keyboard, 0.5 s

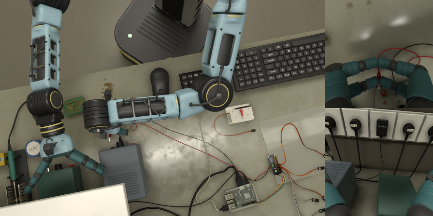R -255 832 -102, 22 23 -95, -97 -8 -24, 112, tips 19 -95 113, 19 94 113, -19 94 113, -19 -95 113. L -166 987 58, 0 100 -7, 100 -1 -8, 0, tips 19 3 110, 19 -7 110, -19 -8 108, -19 8 108. Camera 1003, 0 99 12, 100 0 0

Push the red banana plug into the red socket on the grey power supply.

R> d2 f11 L> a5 f3 s5 k1 q14 j1
